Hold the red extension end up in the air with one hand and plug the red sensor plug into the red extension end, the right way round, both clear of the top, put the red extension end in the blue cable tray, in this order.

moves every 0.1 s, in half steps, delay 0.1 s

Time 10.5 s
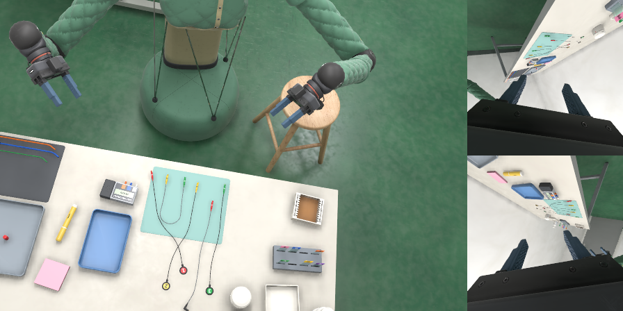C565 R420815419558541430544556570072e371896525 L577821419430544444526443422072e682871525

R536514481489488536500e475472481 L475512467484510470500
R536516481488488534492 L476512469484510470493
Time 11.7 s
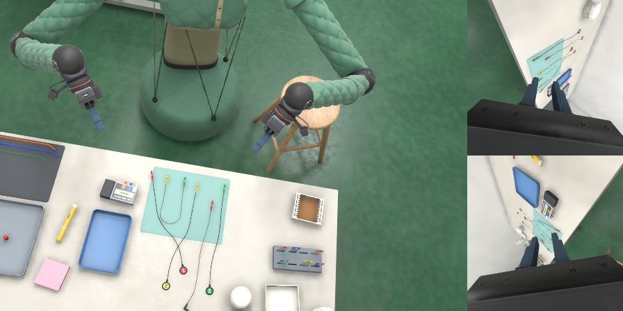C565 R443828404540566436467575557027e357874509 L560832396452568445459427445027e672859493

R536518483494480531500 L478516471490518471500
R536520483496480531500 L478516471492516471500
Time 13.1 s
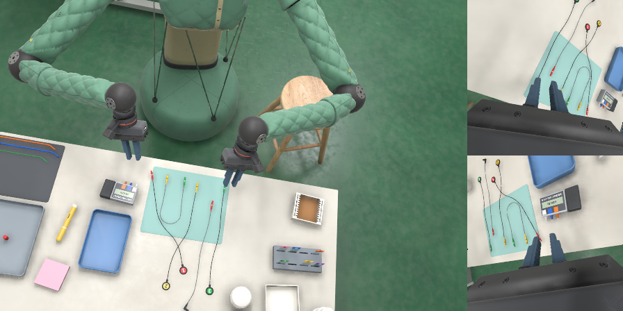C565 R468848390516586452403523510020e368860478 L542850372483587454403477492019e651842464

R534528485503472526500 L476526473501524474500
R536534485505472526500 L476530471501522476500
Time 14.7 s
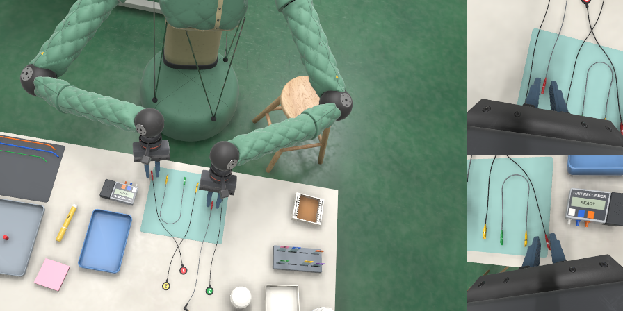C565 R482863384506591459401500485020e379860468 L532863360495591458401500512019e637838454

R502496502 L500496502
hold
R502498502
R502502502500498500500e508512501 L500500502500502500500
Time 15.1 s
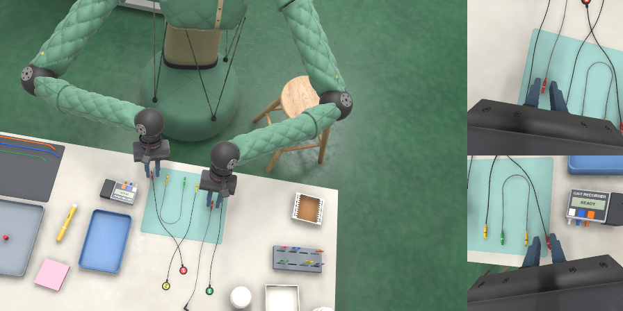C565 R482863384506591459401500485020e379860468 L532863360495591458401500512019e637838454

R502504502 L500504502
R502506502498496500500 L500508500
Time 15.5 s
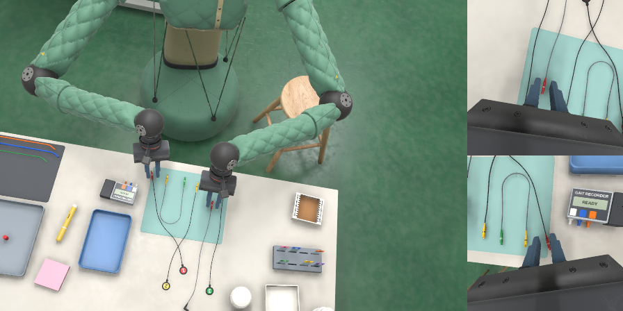C565 R482865384507591458401500483020e379861468 L532865360495591458401500513019e637839454

R502506502500498500500 L498506500
R502506502500496500500 L500506500e488516500
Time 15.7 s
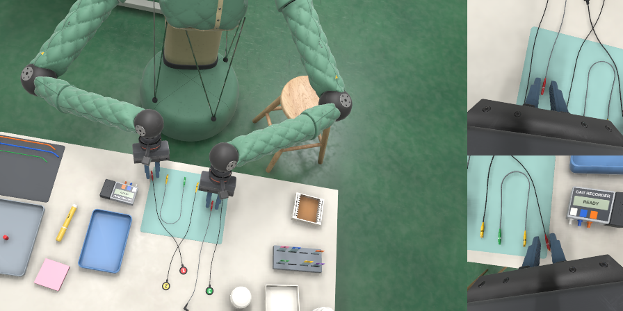C565 R482866384508591458402500482020e378861469 L531866360494591458401500514019e636839454

R500506502 L500506500
R500506500 L502506498
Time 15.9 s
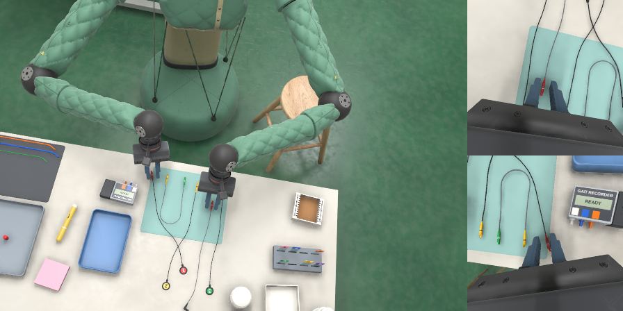C565 R482867384508591459402500481020e378862469 L531867360494591458401500514019e636841454

R501506496 L501506496
R501504496 L501504496
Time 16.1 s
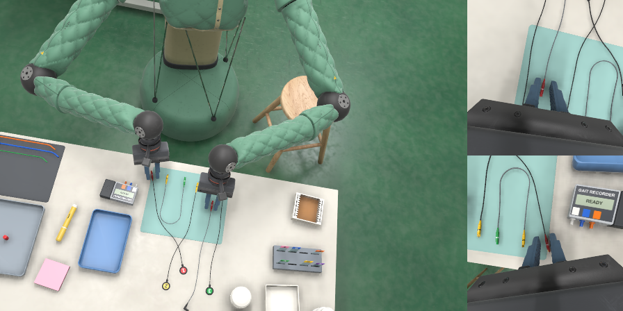C565 R482868383508591459402500481020e378862470 L531867359494591458401500514019e635841454

R501504496 L501504496
R501504496 L503504494
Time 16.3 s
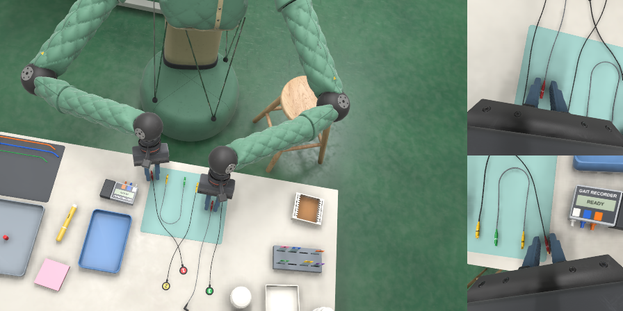C565 R482869383508591459402500481020e378862470 L531869358494591458401500514019e635841454

R502496502 L502496502
hold
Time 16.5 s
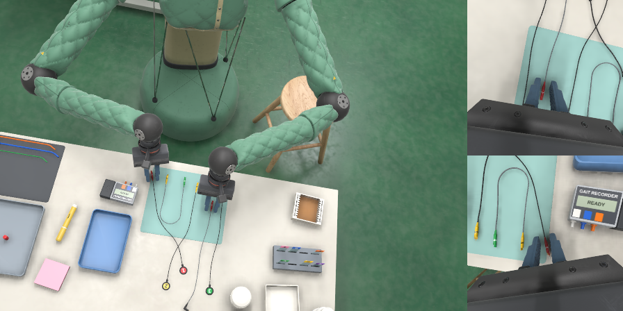C565 R482869382508591459402500481020e378862470 L531869358494591458401500514019e635841454

hold
hold
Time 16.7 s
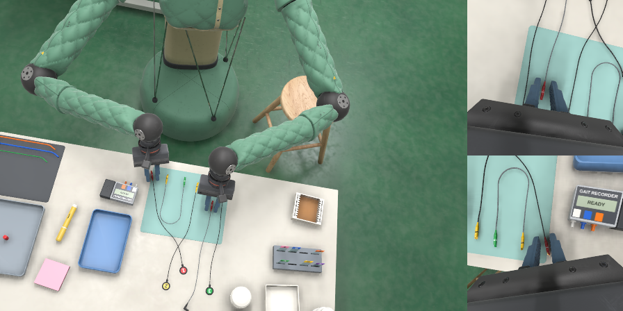C565 R482869382508591459402500481020e378862470 L531869358494591458401500514019e635841454

hold
hold
hold
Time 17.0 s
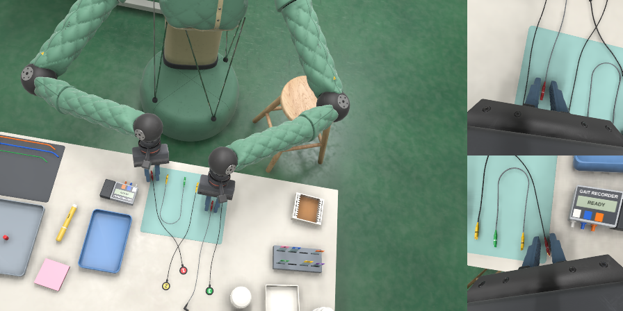C565 R482869382508591459402500481020e378862470 L531869358494591458401500514019e635841454

R500498502 L503498504
R500500502498500502480 L503500504500502502481
R502498502
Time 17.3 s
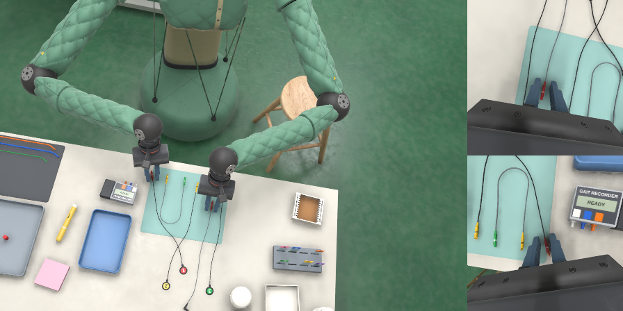C565 R482869382508590458402500481020e378862470 L531869358494591458401500515019e635841454

R502498502500500500500 L500500502500500500500
hold
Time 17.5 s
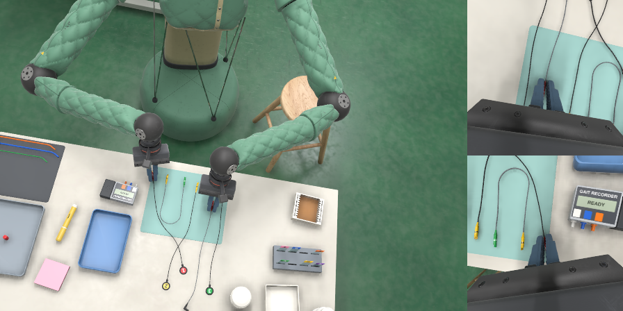C565 R482869382508590458402500481005e378862470 L532869358494591458401500515005e636841455

R500496502 L498496500
R502478500 L500486502
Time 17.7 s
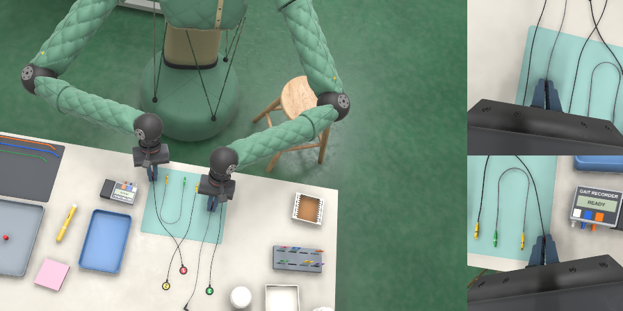C565 R482869382508590458402500481005e378862470 L531869358494591458401500515005e635841454

R505458493498500498500 L502472502501498504500
R511444476488502487500 L500458500504488514500
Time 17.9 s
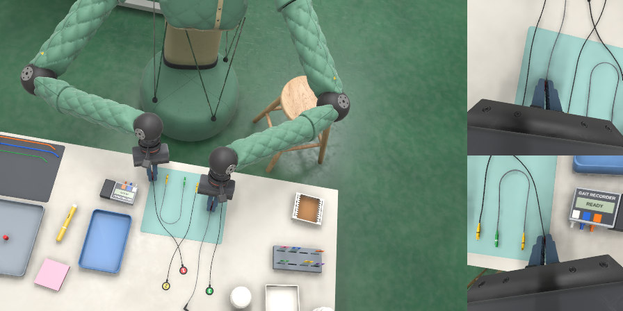C565 R482866382508590458402500481005e378861469 L531867358494591458401500514005e635841454

R517442459481504478500 L496452497509480521500
R520448449476506473500e516520500 L491452493511478525500
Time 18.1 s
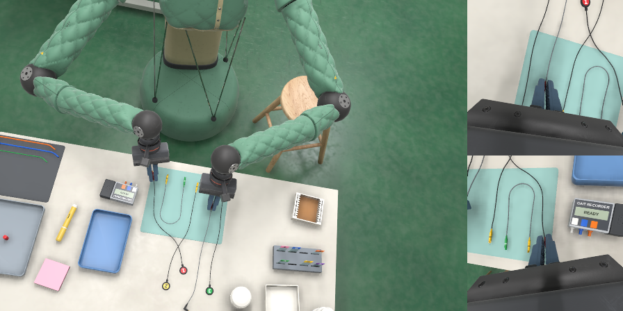C565 R483861379513588454402505482005e379860468 L531863358490591460401493509005e635840454

R521456443476506471500e521528503 L488454487511478525500
R522466441476504471500e523530503 L486460486511476525500
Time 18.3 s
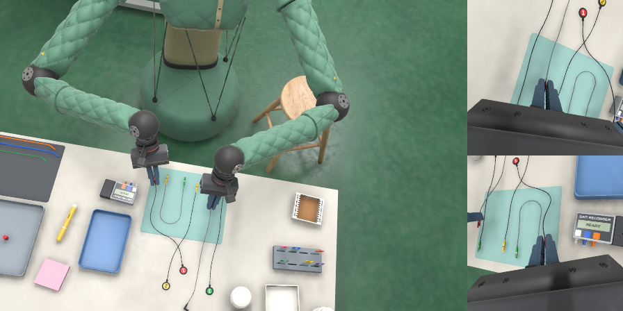C565 R486855371522580445403516483005e380863468 L529857356484592463402482498005e633840453

R524468436476504471500e525530503 L484460484513476524500
R522472441476504473500e527532503 L484464482513478524500
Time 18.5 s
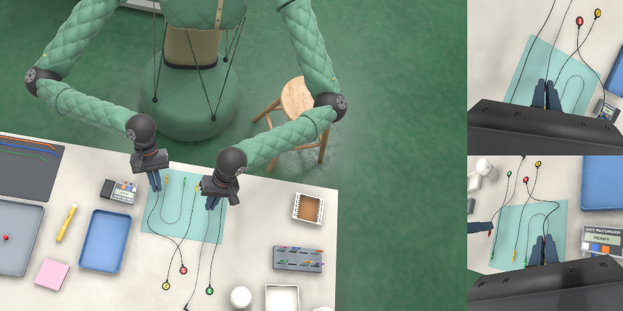C565 R487853366528575440404522483005e381864468 L528854355480592465403476491005e632840452

R523474443478504473500e529532502 L484464482513478522500
R518480453483502476500e527530503 L486472486511480519500
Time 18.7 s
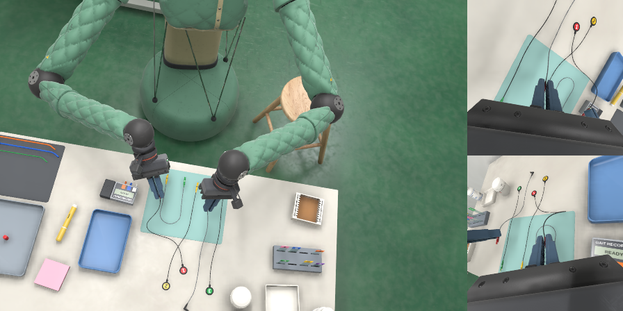C565 R490850359534567434406531483005e383866469 L526851353475591468407468481005e629840451

R513484464486500482500e524526501 L489478489508486513500
R510488481491500489500e518518500 L493488495505492507500
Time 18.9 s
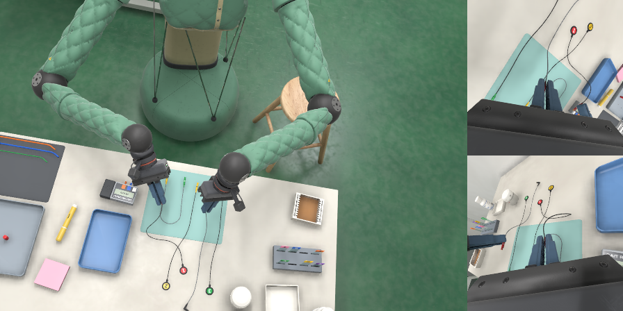C565 R492848353540558429410538481005e386870469 L524848351471591470411463473005e626840450

hold
L502496502
